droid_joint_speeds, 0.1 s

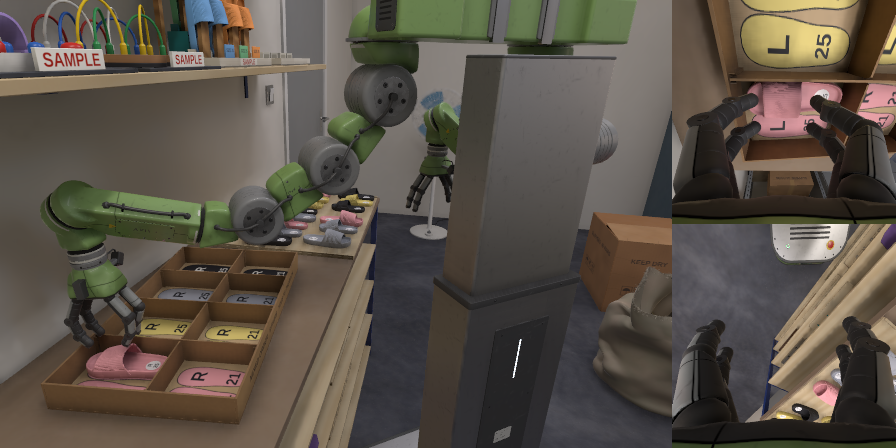R joints -8 -55 92 81 105 165 23, 355 -155 163, 0 0 -100, 0 100 0, 126, tips 18 -74 147, 18 74 147, -18 74 147, -18 -74 147. L joints 85 38 9 58 122 141 101, 113 733 82, -5 -8 -100, -47 -88 10, 57, tips 18 36 146, 18 -36 146, -18 -36 146, -18 36 146. Torso joints 755. Base. Camera -689 627 575, 86 -38 -36, -40 -92 1

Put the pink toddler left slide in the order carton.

[0.01, 0.01, 0.00, -0.01, 0.00, 0.00, 0.00, 0.00, 0.000, 0.000, 0.000, 0.000, 0.000, 0.000, 0.000, 0.000, 0.000, 0.000, 0.000, 0.000, -0.25, -0.64, 0.63, 0.32, -0.59, 0.66, -0.97, 0.55, 0.000, 0.000, 0.000, 0.000, 0.000, 0.000, 0.000, 0.000, 0.000, 0.000, 0.000, 0.000, -0.001, 0.000, 0.000, 0.00]
